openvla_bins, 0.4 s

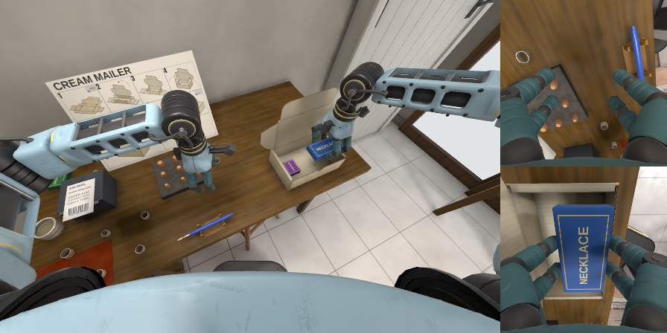R 240 -63 586, 0 53 85, 42 77 -48, 48, tips 19 -32 131, 19 32 131, -19 32 131, -19 -33 131. L -124 25 521, 0 53 85, 6 85 -53, 64, tips 19 40 131, 19 -40 131, -19 -40 131, -19 40 131. Base. Head 0 58. Camera 581, 0 -53 -85

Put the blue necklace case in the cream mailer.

121 127 155 128 128 128 76 128 128 128 128 128 128 128 128 128 128 128 128 128 128 128 128 128 128 147 128 128 128 128 128 128 128 128 128 128 128 128 128 128 128 128 128
